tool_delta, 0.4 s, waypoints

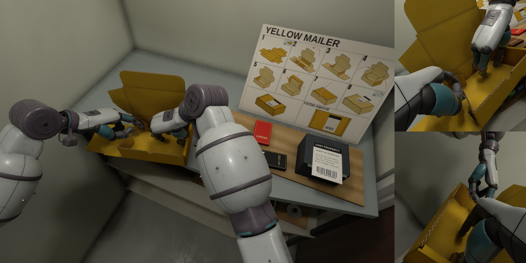R -99 579 391, 1 98 18, -99 -2 16, 24, tips 22 27 153, 22 88 155, 9 55 93. L -261 573 382, 19 98 -5, -52 6 -85, 0, tips 44 -96 117, 40 -134 150, 7 -50 80. Base. Camera 1463, -1 81 59, 100 1 0

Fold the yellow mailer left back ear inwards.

R502499508498500500502t506498502i499500500m500500500 L496490506504496509500t501499499i500499500m500500500 B500500500
